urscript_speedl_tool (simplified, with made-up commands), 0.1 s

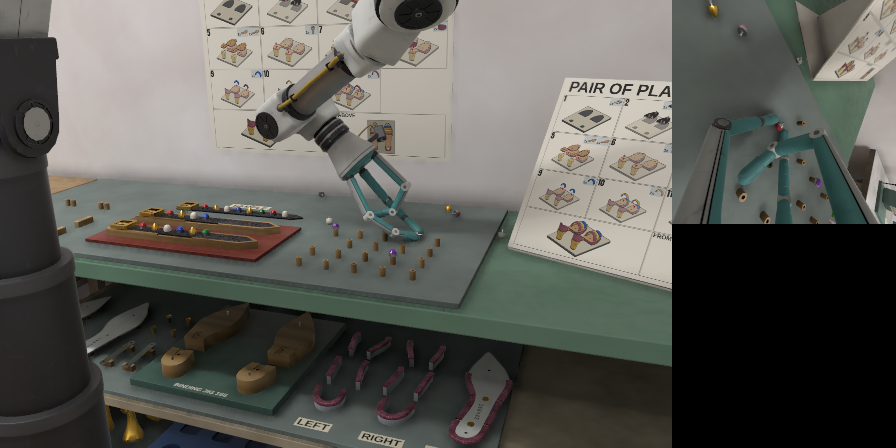R 130 335 1022, 65 71 -27, -1 -35 -94, 37, tips 0 -16 200, -38 -22 123, -13 8 200. Base. Camera 361, -1 30 95, 100 3 0

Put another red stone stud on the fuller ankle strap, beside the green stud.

speedl(in_tool([0.000, 0.000, 0.000, 0.00, 0.00, 0.00]), a=5)
rq_move(204)
set_thumb([0.000, 0.000, 0.000])
set_index([0.000, 0.000, 0.000])
set_middle([0.011, -0.007, 0.000])
set_base([0.000, 0.000, 0.00])
